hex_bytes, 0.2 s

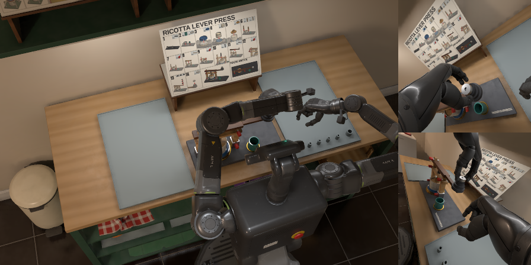R 443 1528 975, -36 93 -12, -82 -25 51, 15, tips 15 26 124, 15 69 125, 7 43 74, -10 41 66, -22 39 60. L 297 1467 993, -4 100 -1, 46 1 -89, 37, tips 15 -21 124, 23 -73 125, 7 -73 125, -10 -40 66, -21 -39 59. Base. Camera 1708, 1 86 51, 100 -1 0

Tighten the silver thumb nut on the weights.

805807801800800800D758008008008008008008008008008008008008008008007FC7FC8018008008009CB800800800800800800800800800800800800800800800800800800
